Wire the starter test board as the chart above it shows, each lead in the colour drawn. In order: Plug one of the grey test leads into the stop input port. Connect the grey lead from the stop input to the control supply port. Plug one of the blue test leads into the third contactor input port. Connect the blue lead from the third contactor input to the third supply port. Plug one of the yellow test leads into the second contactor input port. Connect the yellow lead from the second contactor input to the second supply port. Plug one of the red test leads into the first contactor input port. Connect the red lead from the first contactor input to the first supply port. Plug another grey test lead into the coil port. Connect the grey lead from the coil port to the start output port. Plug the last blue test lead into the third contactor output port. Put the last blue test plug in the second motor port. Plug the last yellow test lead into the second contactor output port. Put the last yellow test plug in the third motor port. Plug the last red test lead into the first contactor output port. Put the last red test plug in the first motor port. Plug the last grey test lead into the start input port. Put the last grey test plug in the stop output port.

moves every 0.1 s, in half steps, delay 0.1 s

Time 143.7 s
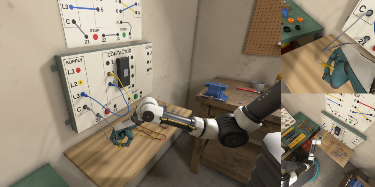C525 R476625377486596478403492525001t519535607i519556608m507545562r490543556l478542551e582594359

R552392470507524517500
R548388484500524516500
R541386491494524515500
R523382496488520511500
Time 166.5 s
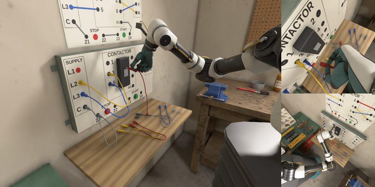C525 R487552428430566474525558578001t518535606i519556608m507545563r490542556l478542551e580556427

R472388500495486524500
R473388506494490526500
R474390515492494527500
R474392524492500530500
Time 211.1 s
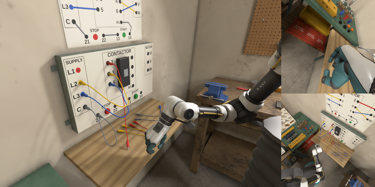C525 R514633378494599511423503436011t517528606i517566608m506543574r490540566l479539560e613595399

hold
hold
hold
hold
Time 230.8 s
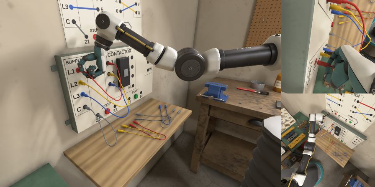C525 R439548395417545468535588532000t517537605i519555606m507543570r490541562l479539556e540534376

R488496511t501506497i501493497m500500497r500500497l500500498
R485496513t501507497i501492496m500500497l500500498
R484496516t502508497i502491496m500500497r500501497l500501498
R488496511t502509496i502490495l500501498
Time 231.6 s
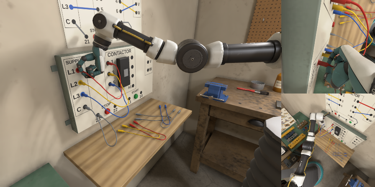C525 R437548396417546468536588532000t516538604i520556607m507544563r490542557l478541551e539528376

R493494508t503508496i501490495m500501500
R496494505t502502500i500497498m500499505r500499504l500500502
R499494503t501495501i498505500m499499509r500498508l501497505
R505494497t502492503i497508500m499501508l501498507
R514492497t503491504i498508500m500500506
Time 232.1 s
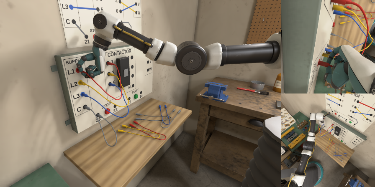C525 R437548397416545468535588532000t515537604i520558607m507544568r490541560l478541554e540530377

R526486497t502494502i498505501r500500503l500500504
R543478499t500499499i498501500m500499502l500500502
R562472495
R573468486t499500499i500501500
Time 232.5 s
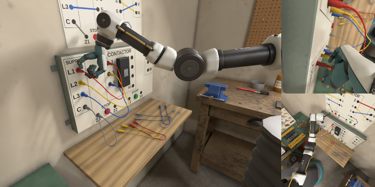C525 R440546397417545468535588532012t518528607i517565608m506544574r490540566l479539560e541536378

R572462480500496500500i500501500
R565484493502488499500
R560528517504476495500
R557568539508466493500
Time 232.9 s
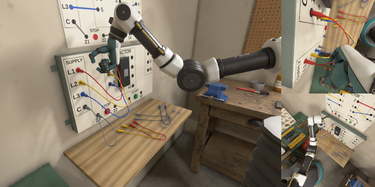C525 R453541395417545467534588533012t517528606i517566608m506544574r490540566l479539560e545547382

R554584550508462493500
R554580547508462493500
R556566535508460493500
R558554525509460492500
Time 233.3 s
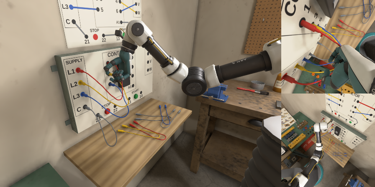C525 R465557403429551450528584546012t517528606i518566608m506544574r490540566l479539560e556559397

R558552522509460492500
R557550520509462492500i500499500
R557544520509462492500
R556540517508462493500
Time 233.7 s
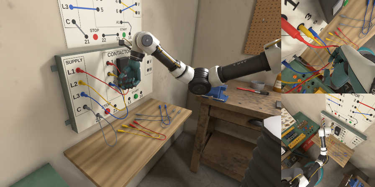C525 R477568407448557437518580558012t517528606i518566608m506544574r490540566l479539560e567563410

R555536515508460493500
R555534512508460493500
R555532512507460492500
R555530512507462492500
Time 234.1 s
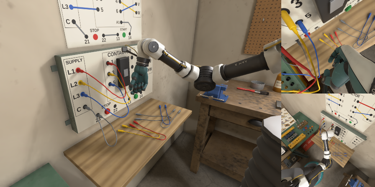C525 R488577411469563429505576565011t517528606i518565608m506544574r490540566l479539560e576563419

R553526512505460493500
R553524512506460494500
R551524513505460493500
R551524513505460493500
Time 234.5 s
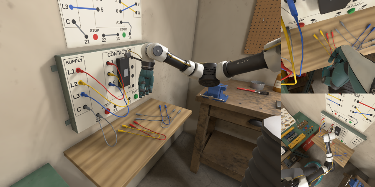C525 R500584413492567426490573568011t517528606i518565608m506544574r490540566l479539560e584560427

R549520514503460494500
R547518515502460495500
R548518516502460495500
R547518517502460495500
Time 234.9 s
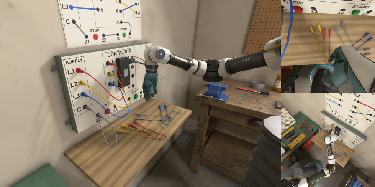C525 R510589416515569429475572565011t517528606i518565608m506544574r490540566l479539560e590557432

R545516518500460496500
R541514520500460496500
R541514523500460496500
R542516525498460497500
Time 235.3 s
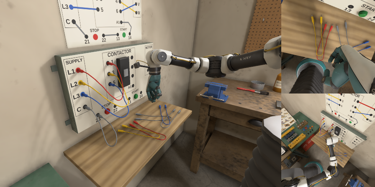C525 R520593421536568436460573555011t517528606i518565608m506544574r490540566l479539560e594553435

R538514527498460497500
R536512528496460498500
R536512528496460498500
R536512530497460499500
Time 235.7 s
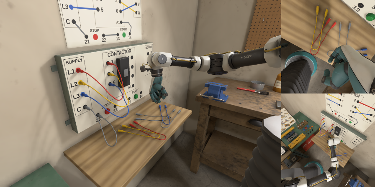C525 R528596427554566448448575541011t517528606i518565608m506544574r490540566l479539560e597550437

R534512531497460499500
R533512534496460500500
R534512536495460498500
R534512536495460498500
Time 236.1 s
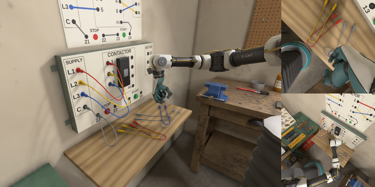C525 R535599434567564463440576523011t517528606i518565608m506544574r490540566l479539560e599547439

R532512537495460498500
R531512538495460498500
R532514540493460499500
R532514540493460499500
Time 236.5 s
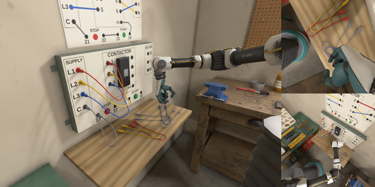C525 R542602443576562481437578503011t517528606i518565608m506544574r490540566l479539560e600546440

R533512541494460501500
R532514540493460499500
R529514539493460499500
R531514538492460498500
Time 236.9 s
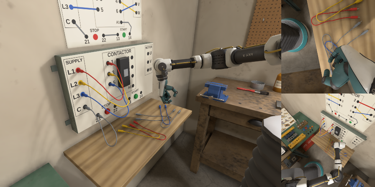C525 R548606453579562499439577481011t517528606i518565608m506544574r490540566l479539560e601545441

R532514540492460498500
R532514537492462498500
R531514535492462498500
R534514536491460496500
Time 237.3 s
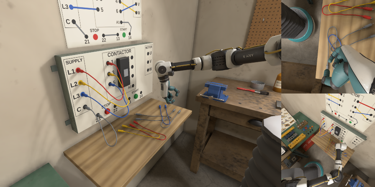C525 R554610461577561516448576461011t517528606i518565608m506544574r490540566l479539560e602546441

R534514536489460497500
R535516533488462495500
R534514531488462495500
R534516527488462495500
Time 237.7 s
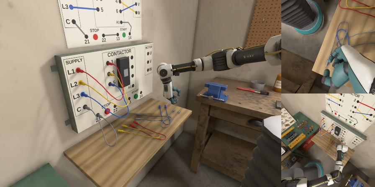C525 R560613470572561532463574443011t517528606i518565608m506544574r490540566l479539560e604547441

R533512530488462495500
R534512527487462493500
R534514524487462493500
R535514521487462493500
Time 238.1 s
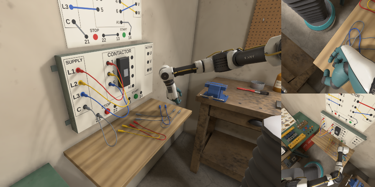C525 R566617477564562545482569430011t517528606i518565608m506544574r490540566l479539560e605548440

R532512521484462493500
R533512518484464493500
R533512514483464491500
R535510513483464491500
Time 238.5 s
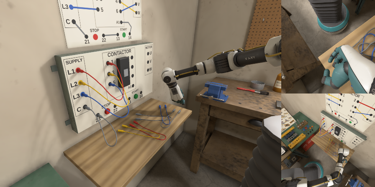C525 R572621482554565554505561421011t517528606i518565608m506544574r490540566l479539560e607549441

R534510511482466492500
R533510509482466492500
R533510506481466490500
R526506501484474493500
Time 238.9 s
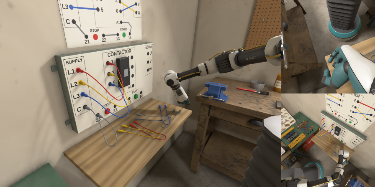C525 R577624485546568557525552418011t517528606i518565608m506544574r490540566l479539560e609549441

R515500498491486496500
hold
hold
hold
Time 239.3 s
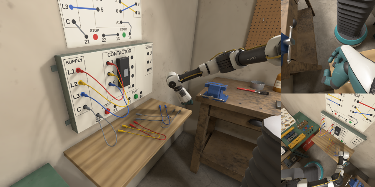C525 R581626486539572557540543419011t517528606i518565608m506544574r490540566l479539560e610548441

hold
hold
R502494495
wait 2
R501494497
hold
R502496496500498500500
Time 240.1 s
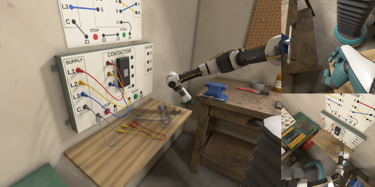C525 R580626486540572557540543419011t517528606i518565608m506544574r490540566l479539560e610548441

R514500497494488497500
R525504500484476493500
R533508497478468489500
R535508492477468488500
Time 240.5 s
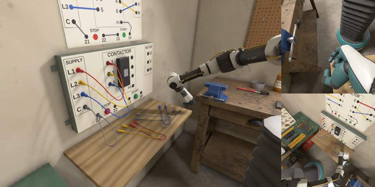C525 R583627486536574556550536421011t517528606i518565608m506544574r490540566l479539560e611548442

R535508489477468488500
R534506490476470490500
R534506483475470489500
R536504478474472487500
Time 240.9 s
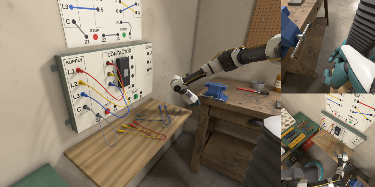C525 R590630485530581551568519429011t517528606i518565608m506544574r490540566l479539560e614546443

R538504474473474485500
R537502477474476487500
R524500482483484491500
hold
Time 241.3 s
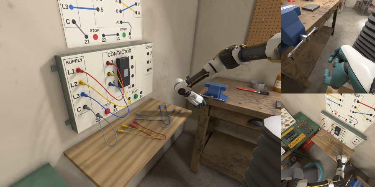C525 R597632480529586541581501441011t517528606i518565608m506544574r490540566l479539560e615543444

hold
hold
hold
B502500500
B509499500
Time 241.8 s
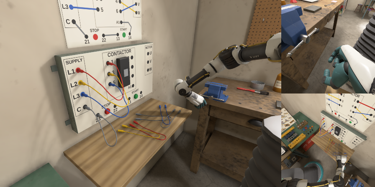C525 R597632480529587540582499442011t517528606i518565608m506544574r490540566l479539560e615543444

R501494497 B520499500
R496494498500500500500 B530498499
R491496496 B538498499
B545497500
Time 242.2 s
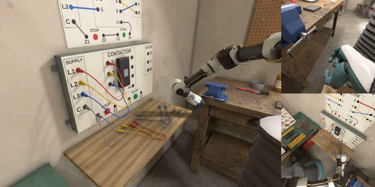C525 R591632479529587540582500442011t517528606i518565608m506544574r490540566l479539560e608543443

B549497500
B550496500
B548497499
B545497499
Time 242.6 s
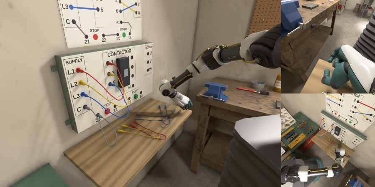C525 R570632477529587540582499442011t517528606i518565608m506544574r490540566l479539560e589542441

B538498500
B530498500
B521499500
hold
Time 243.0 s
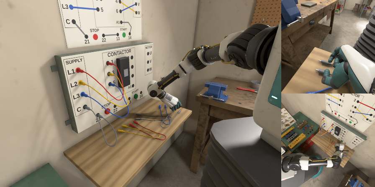C525 R554632475530587540581499442011t517528606i518565608m506544574r490540566l479539560e573542440

hold
hold
hold
hold
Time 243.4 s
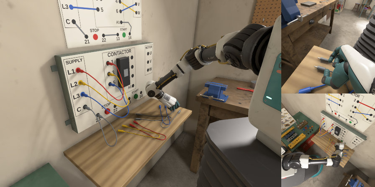C525 R552632475529587540581499442011t517528606i518565608m506544574r490540566l479539560e570542439

hold
R489494497
R485496497
hold
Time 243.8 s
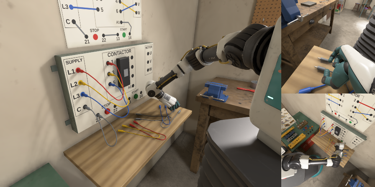C525 R552632475529587540582500442011t517528606i518565608m506544574r490540566l479539560e571543439

R498496497
hold
hold
R506510503503498501500
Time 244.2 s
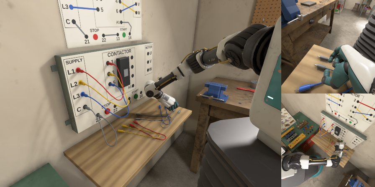C525 R550633475529587540581499442011t517528606i518565608m506544574r490540566l479539560e571546438

R515528510
R520538511502498499500
R518536511502496499500
R506526510
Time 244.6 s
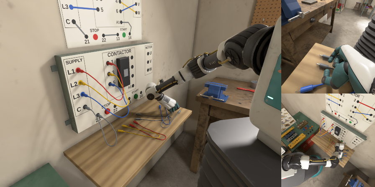C525 R552638477529587541582500443011t517528606i518565608m506544574r490540566l479539560e573554435

R492514509
R484508504
R485508502
hold
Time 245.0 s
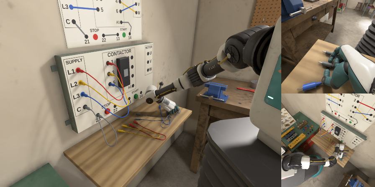C525 R552642480528586542583500444011t517528606i518565608m506544574r490540566l479539560e571564430

R496500498
hold
Rt500505500i500495500
hold
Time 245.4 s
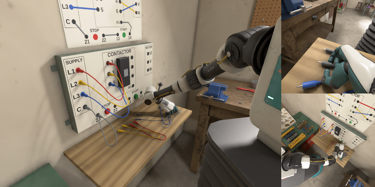C525 R551644480528586542583500444011t517528606i518565608m506544574r490540566l479539560e569566428

Ri501495500
Ri501495500
Rt500502500i501495500
Rt499499500i500495500
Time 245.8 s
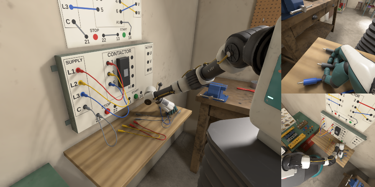C525 R551644480528586542583500444004t518532606i518560608m506543574r490540566l479539560e569566428

Rt500502498i501496498
Rt501510495i502491494m500500497r500500497l500500498
Rt502516492i503486491
Rt500512494i501490494m500500497r500500497l501500497
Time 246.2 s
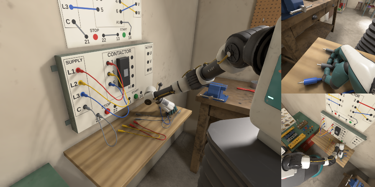C525 R551644480528586542583500444002t518533606i519556607m506544573r490540565l479539559e569566428

Rt500507497i501494498m500500497r500500497
Rm500500497l501501498
Rt500507497i501493497m500500497r500500497l501500498
Rt500508496m500500497l500500498
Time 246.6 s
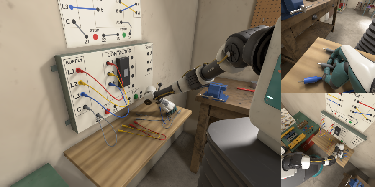C525 R551644480528586542583500444001t519534606i519556608m506544569r490540562l479540556e569566428

Rm500500497r500501497l500500498
hold
Rm500500497r500501497l500501498
hold
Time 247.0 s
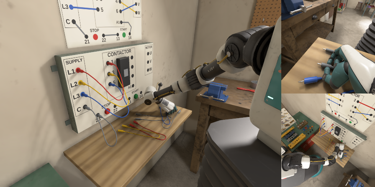C525 R551644480528586542583500444001t518534607i519556608m506544565r490541558l479540553e569566428

hold
R500496496m500501499r500501499l500501499
hold
hold
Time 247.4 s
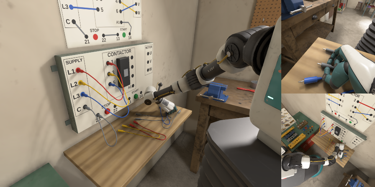C525 R551644480528586542583500444001t519534606i519556608m506544563r490542556l478541552e569566428

hold
hold
R508490491t500509496i502492496r499501499
R516482484t500510495i502490495
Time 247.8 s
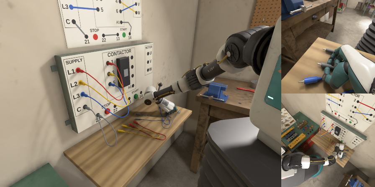C525 R551644480528586542583500444002t519534607i519556608m506545563r490542556l478542551e569566428

R523474480500502500500t500509496i502491496l500500499
R523470480500506500500i501492496
R521460484500512500500t500510495i501490495
R517452486500520500500t501512493i501489493
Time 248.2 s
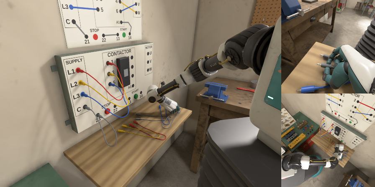C525 R555640477529586542582500442002t518534607i519556608m506545563r489543555l478542551e574557434

R509448488498526501500t501514493i502488493
R502450492498530501500t501515492i502486492
R496452500500534500500t502517490i501485490
R493458504500536500500
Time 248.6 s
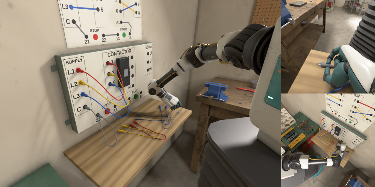C525 R557631475535586536570501429001t517534607i520555608m506545563r489543555l478542551e570539440

R488472500502524499500t502515492i501487492
R486488492503506498500t501510495i501491495
R481504483508486498500t501509496i501492496
R477514476512472498500t501508496i501493496
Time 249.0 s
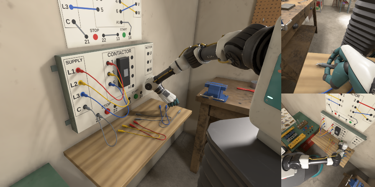C525 R554628475540586532561501421001t517534607i519555608m506545563r489543555l478542551e568540440

R468514472514464501500
R460512470514464504500
R454506471514464508500
R451504470513464511500
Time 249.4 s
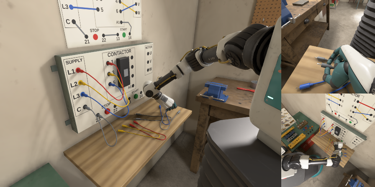C525 R547631471530582549578508438002t517534607i519556608m506545563r489543555l478542551e570544439

R448498472512464514500t501509495
R445494472511466515500t501508496
R442492475511466515500
R441492481510466517500
